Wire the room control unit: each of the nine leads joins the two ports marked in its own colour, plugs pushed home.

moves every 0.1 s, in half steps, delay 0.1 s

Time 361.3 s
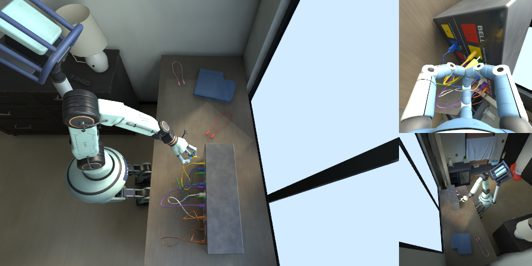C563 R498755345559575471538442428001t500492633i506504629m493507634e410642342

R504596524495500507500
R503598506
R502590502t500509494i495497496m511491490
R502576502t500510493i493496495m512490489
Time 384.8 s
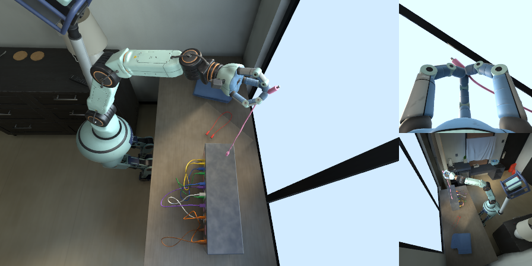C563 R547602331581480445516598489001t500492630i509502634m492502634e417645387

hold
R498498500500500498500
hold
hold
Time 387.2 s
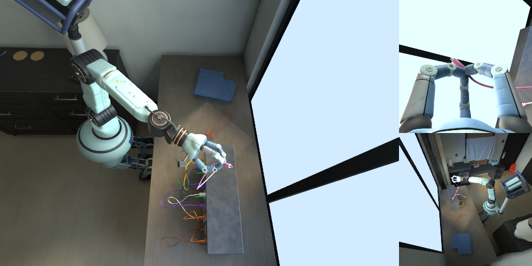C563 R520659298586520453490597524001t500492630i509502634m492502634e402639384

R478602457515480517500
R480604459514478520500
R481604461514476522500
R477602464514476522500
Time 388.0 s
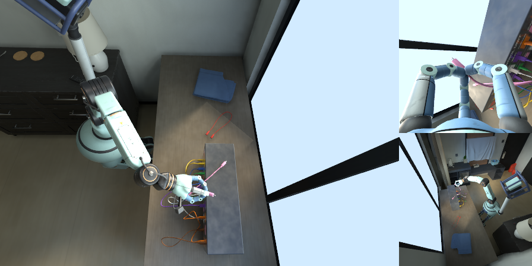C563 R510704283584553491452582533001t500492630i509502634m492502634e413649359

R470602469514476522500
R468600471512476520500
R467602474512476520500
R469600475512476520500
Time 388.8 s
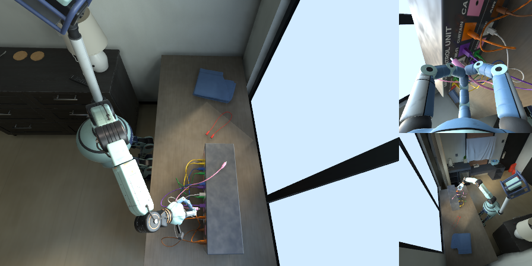C563 R497746273563573526422558524001t500492630i509502634m492502634e420673332

R491612496505492507500
R500610500
R508600509
R511592516
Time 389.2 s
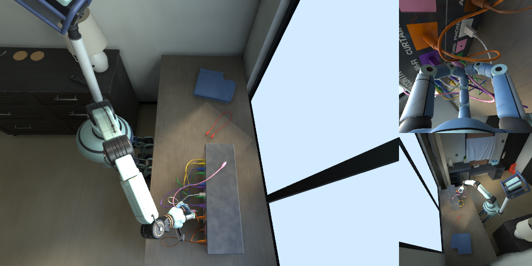C563 R496773273558575532419554522001t500492630i509502634m492502634e424689323

R516576521
R519558525
R519538525
R516524521
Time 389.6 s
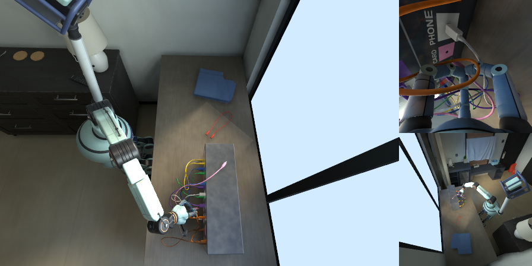C563 R500786277558575531419554522001t500492630i509502634m492502634e428695323

R508510511
R503502504
hold
R500500500500498500500
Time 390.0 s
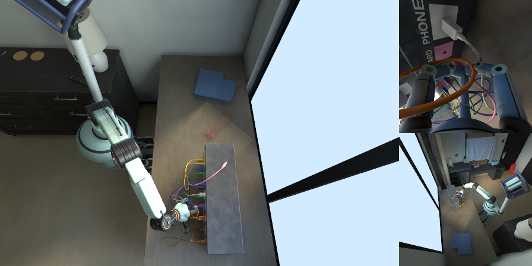C563 R501787279558575531419554522001t500492630i509502634m492502634e429695324

hold
hold
hold
hold
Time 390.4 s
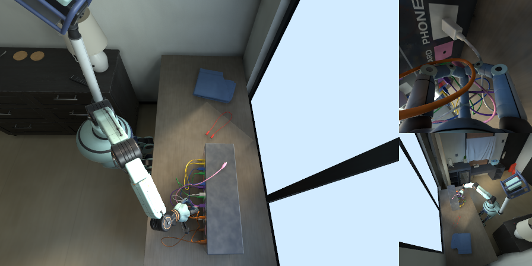C563 R501787279558575532418554521001t500492630i509502634m492502634e429695323

R510496498497506496500
R517494495495510493500
R512498498497508494500
R504500499
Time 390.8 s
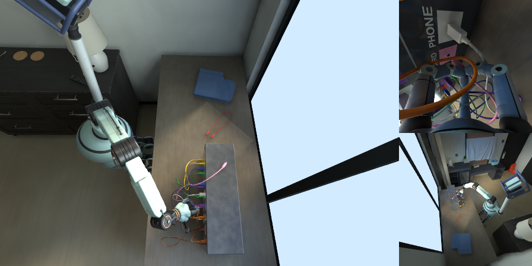C563 R503787278562574527421557524001t500492630i509502634m492502634e429694324

hold
hold
hold
hold
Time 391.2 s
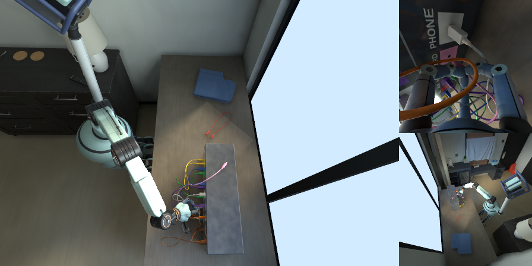C563 R504787278562574527422557525001t500492630i509502634m492502634e429693324

hold
hold
hold
hold
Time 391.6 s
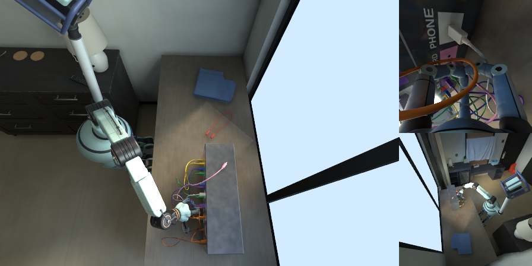C563 R503787278562574527422557525001t500492630i509502634m492502634e429693324

hold
hold
hold
hold
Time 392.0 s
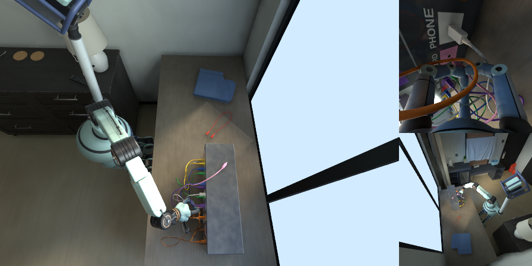C563 R503787278562574527422557525001t500492630i509502634m492502634e429693324

hold
hold
hold
hold
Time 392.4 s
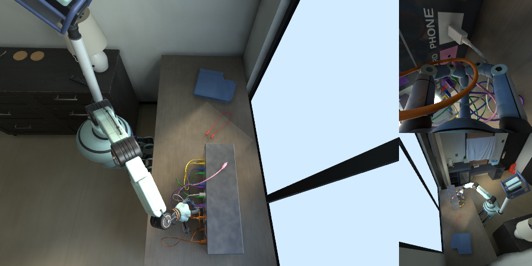C563 R503787278562574527422557525001t500492630i509502634m492502634e429693324

R502500500498498500500
R502500500498496502500
R506500501
R510500500
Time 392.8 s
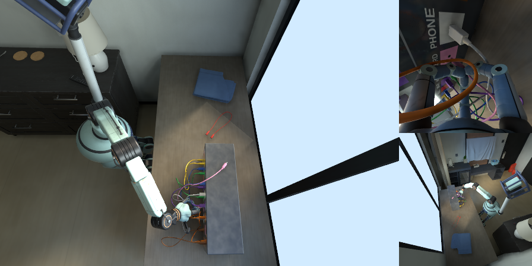C563 R504787278561574528421557523001t500492630i509502634m492502634e430694324

R510500500
R510500500
R510500500
R510500500
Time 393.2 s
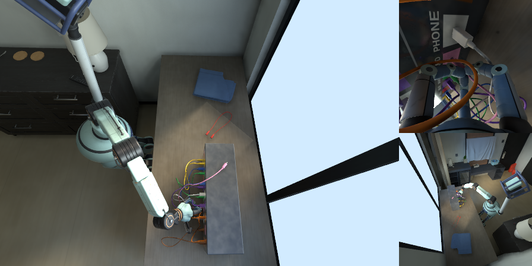C563 R506787278561574528421556523001t500492630i509502634m492502634e431695325

R508500499
hold
R506500501t500505497
hold
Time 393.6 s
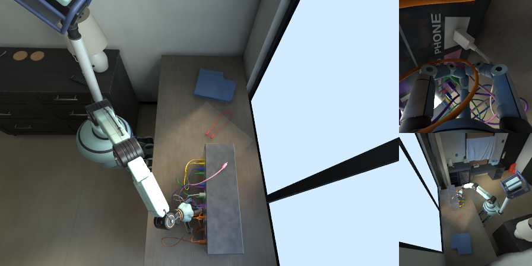C563 R507787278561574528421556523001t500492630i509502634m492502634e431696325

hold
R508498501t500507495i481492484m519492484
R512498500t500512491i475488475m525488475
R514500499t500514489i473487472m527487472
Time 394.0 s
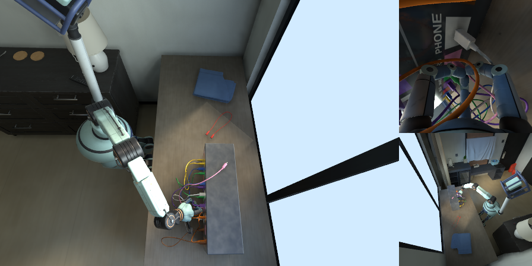C563 R507787278561574528421556523000t500493629i508502634m492503634e431696325

R514500499i473487471
R514500501
R514500501i472486471
hold
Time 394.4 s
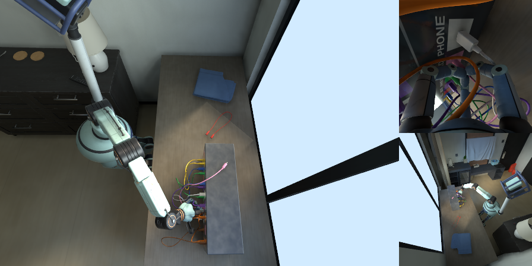C563 R508786278561574528421556523000t500494629i508503634m492503634e431697325

hold
R506502501
R502502500
R500502500t500513489m528486471
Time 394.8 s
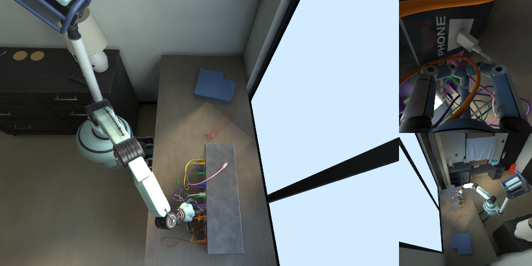C563 R508786278561574528421556523000t500494629i508503634m492503634e431697325

R498502500
hold
Rt500514489
hold
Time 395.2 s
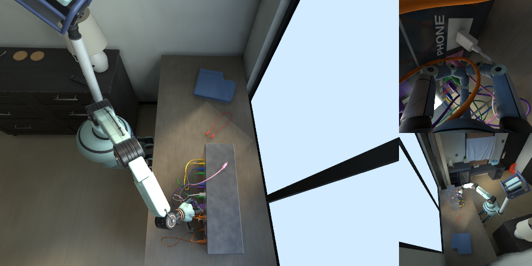C563 R508787278561574528421556523000t500493630i508502634m492502634e431696325

hold
R496500501t500512490i474488473m525488474
R494500501t500503496i486495486m513495486
R494500499t500491502i502504496m497504496
R494500499t500488503i508508498m491508498
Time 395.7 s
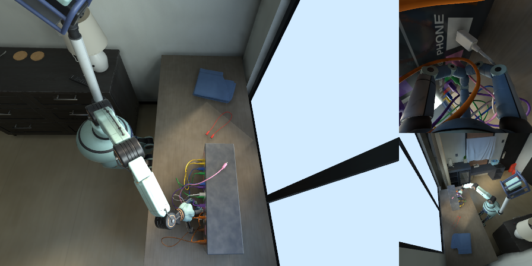C563 R508787278561574528421557523000t500493630i508502635m492502634e431696325

R492500499i510509499m490509499
R492498499i510508501m490508501
R492498499i508506501m493506501
R487494498t500499500
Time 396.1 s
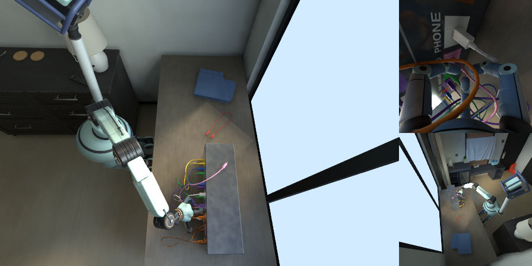C563 R506786278561574528421556523024t500481633i517510632m482510632e430695325

R483492495
R475488495m500501501
R456480494i499500500m501499501
R439468487m502499500
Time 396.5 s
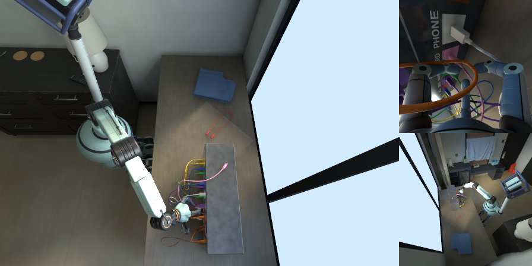C563 R502785277561574528421556523030t500481633i521513633m479513632e429693324

R440446474i497498500m502498500
R453424466i497497500m502498500
R470410469m502498500
R481402475
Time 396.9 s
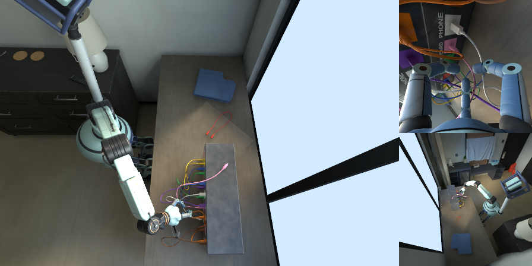C563 R490771272561574527421557523026t500480633i518511633m482511633e420682324

R487408484
R490426492
R495458495
hold
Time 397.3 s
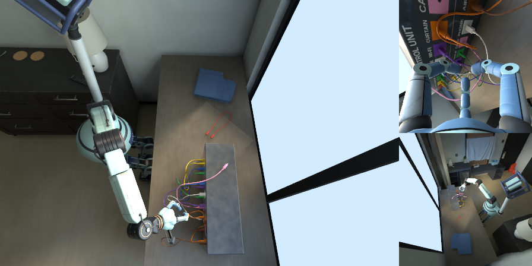C563 R487755269561575527421556523024t500480633i517510632m483510633e417677326

hold
hold
hold
hold
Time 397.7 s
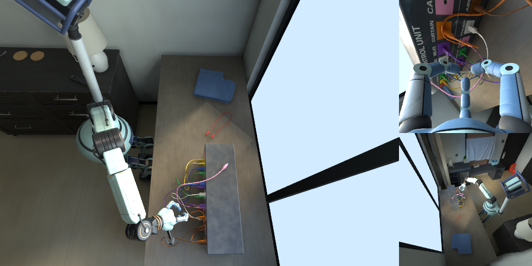C563 R487753269561574528421556523024t500480633i517510632m483510633e417677326

R500500500
hold
hold
hold
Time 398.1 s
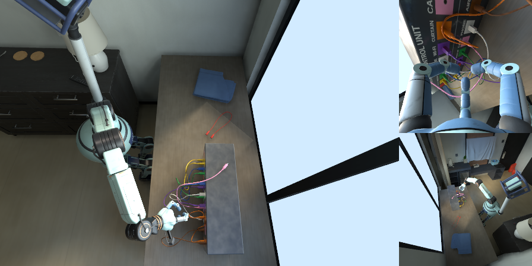C563 R487753269561574528421556523024t500480633i517510632m483510633e417677326

R516474509496490499500
R534448520491480498500
R550436529489474496500
R557436534487470496500
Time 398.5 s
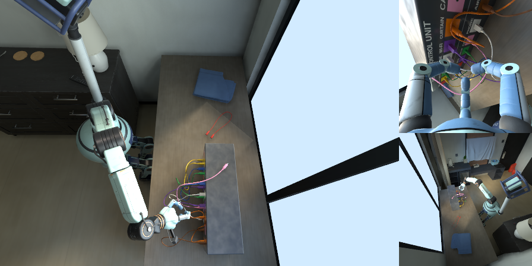C563 R490747271559575530420558515024t500480633i517510632m483510633e418676328

R563440543487466494500
R567448553487466494500
R569462563487466496500
R570470570487466496500
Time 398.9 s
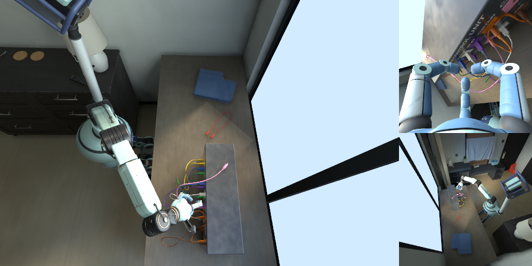C563 R503735280554576535421560490024t500480633i517510632m483510633e424677331

R570480572487466494500
R571486576489464494500
R570490581489466494500
R568490583487468494500
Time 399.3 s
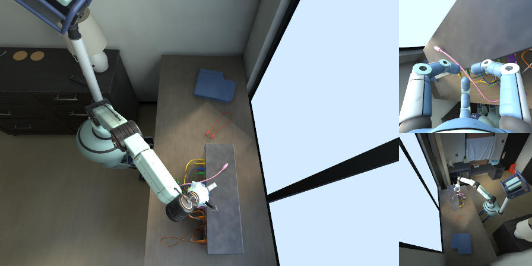C563 R520730299545579542430560461024t500480633i517510632m483510633e435682338

R560492580487470494500
R554498573489472496500
R541512555493480495500
R530524539495486497500
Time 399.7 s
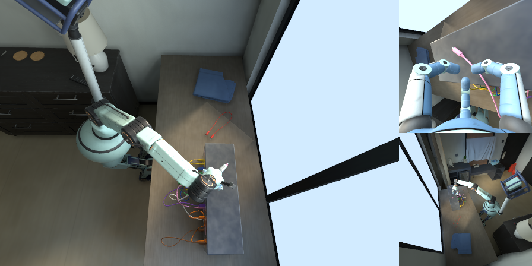C563 R532728314539581543441558443024t500480633i517510632m483510633e441685342

R517526523
R508526511
R503518504
hold
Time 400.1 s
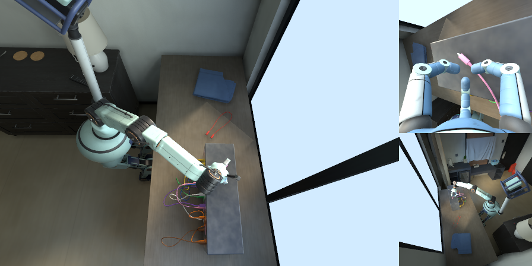C563 R536734320537582544446557438024t500480633i517510632m483510633e444686345

hold
hold
hold
R507512505
R516524511
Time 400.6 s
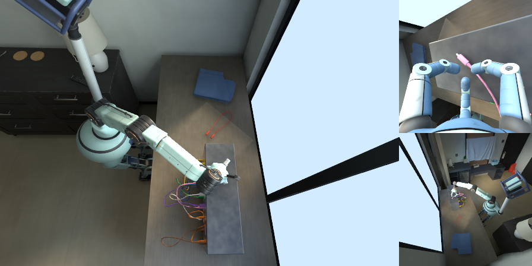C563 R536735320538582543446557439024t500480633i517510632m483510633e444687346

R517528513
R510524510
R505516505
R502510502
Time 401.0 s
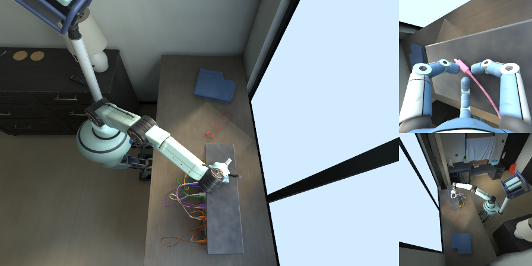C563 R539740322537582544446557439024t500480633i517510632m483510633e446688346

R500508502
R500508502500500500500i500501501
hold
Ri500502501
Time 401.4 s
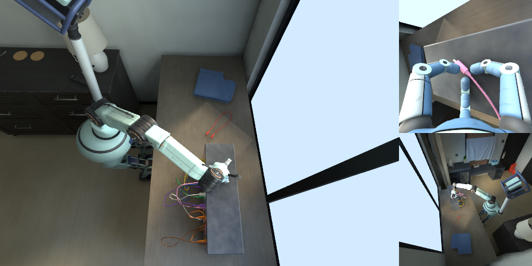C563 R539740322538582543446557438023t500480633i517508632m483509632e446688347

Rt500505500i496499501m504498500
hold
Rt500505500
Rt500504500i495499500m505498500
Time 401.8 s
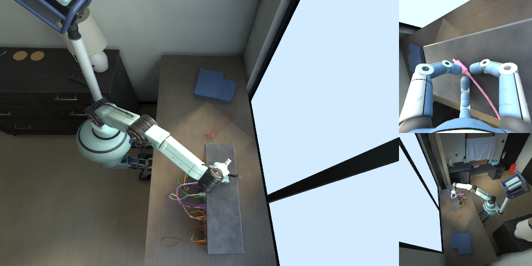C563 R539740322538582542446557438016t500485633i516507633m486508633e446687347

Rt500504500i494499499m504498500
Rt500499500i494498499m504498500
Ri495498500m504497500
Ri496498500m504497500
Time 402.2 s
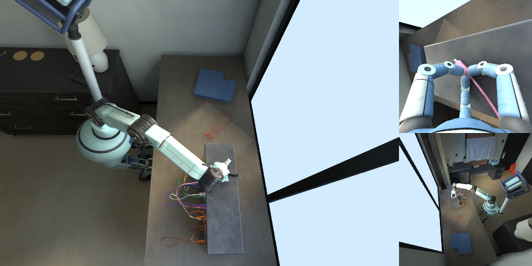C563 R539741322538582543446557438009t500487632i511506632m490506633e446687347

Rt500501500i498500499m502499499
Rt500504498i496499496m504499496
R503504504
R502500502
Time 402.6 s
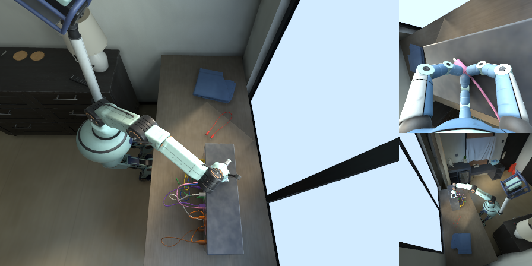C563 R539741322538582543446557438007t500487631i510505632m491504633e446688347

R500494502t500501500m504499497
R500486500i495498497m505498497
R500480500t500501500i494497496m506498496
R500480500t500503499i493497496m507497495
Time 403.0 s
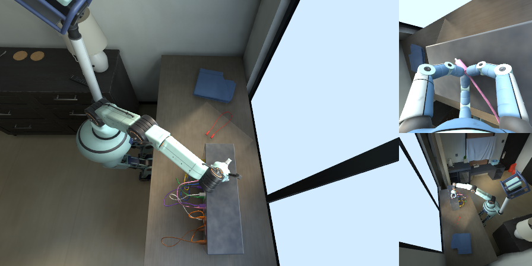C563 R539739322538582543446557438006t500489630i510505632m491504632e446688347

R500480500m508497495
R500482500t500504498i492496494m509496494
R500486500i491496494
Rt500503499i490496493m510496493
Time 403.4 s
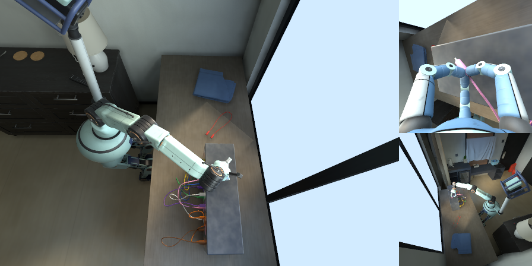C563 R539735322538582543446557438003t500492629i510504632m491503632e446688346

R500498500i490496494
Rt500501500i492497495m508498495
hold
Rm509497495
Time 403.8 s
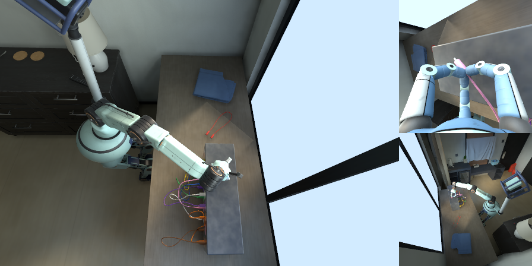C563 R539734322538582543446557439002t500492629i509503632m491503632e446688346

R500500498t500502500i491497494m509497494
R488496480502504500500m510497494
R471490454504510497500
R455486433504516497500i490496493m510496493
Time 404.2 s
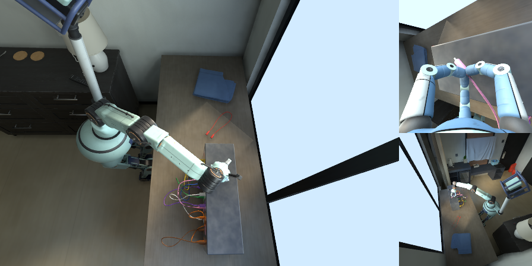C563 R536733318540581543444559441002t500492629i510503632m491503633e443686344

R445490421504518497500t500503499
R438494416506520497500
R435498414505522495500
R433502415503524495500
